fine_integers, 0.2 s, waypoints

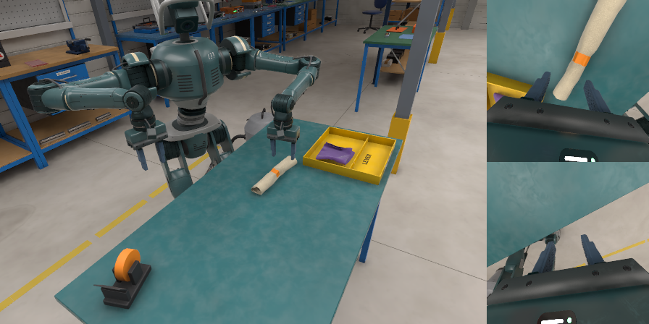R 381 -302 203, 1 -1 -100, 18 -98 1, 50. L 449 163 95, -1 4 -100, -85 -53 -1, 65. Base. Camera 1223 -474 693, -73 43 -53, 54 84 -5
38141,-30227,20260,31226,2814,146,4982,44919,16294,9505,-27247,15063,417,6529,0,0,0

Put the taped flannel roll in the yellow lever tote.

38145,-30200,20282,31229,2812,157,4982,44298,13622,7806,-26273,17183,25,6529,0,-8,0
